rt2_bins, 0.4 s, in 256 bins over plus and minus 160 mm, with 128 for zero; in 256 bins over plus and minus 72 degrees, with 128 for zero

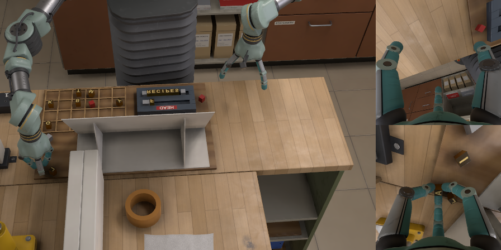R 628 -437 884, 4 -4 -100, 33 94 -2, 17, tips 0 -16 146, 14 8 146, -14 8 146. L 443 260 990, 0 0 -100, 0 -100 0, 142, tips 0 82 147, 71 -41 147, -71 -41 147. Base. Camera 1572 -191 2214, -60 14 -78, 19 98 2

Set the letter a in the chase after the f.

0 104 135 162 128 128 140 251 128 128 128 128 128 128 128 128 128 128 128 128 128 128 128 0 128 128 128 128 128 128 128 128 128 128 128 128
